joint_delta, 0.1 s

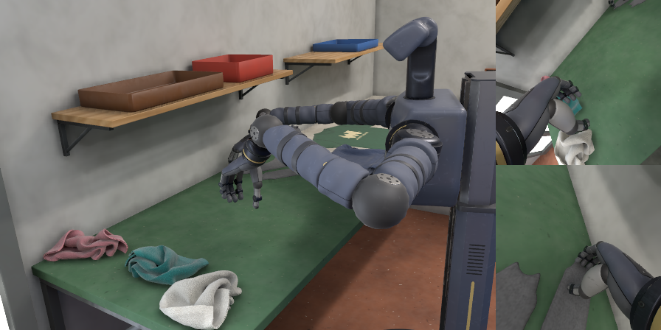R joints 73 50 -73 52 104 -56 -43, 674 -411 22, 1 1 -100, 82 57 1, 47, tips 15 16 124, 21 77 125, 4 78 125, -12 78 121, -28 80 109. L joints 101 80 -85 121 96 -66 7, 459 288 193, 0 0 -100, -82 58 0, 52, tips 15 -13 124, 21 -80 125, 4 -80 125, -13 -81 122, -27 -83 109. Torso joints 604. Base. Camera 149 1322 647, 27 -91 -32, -96 -26 -5

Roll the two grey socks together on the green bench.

R501495501491501498495501t500500500i500500500m500500500r500501500l500500500 L500500500500500500500501t500500500i500500500m500501500r500500500l500500500 B500500500
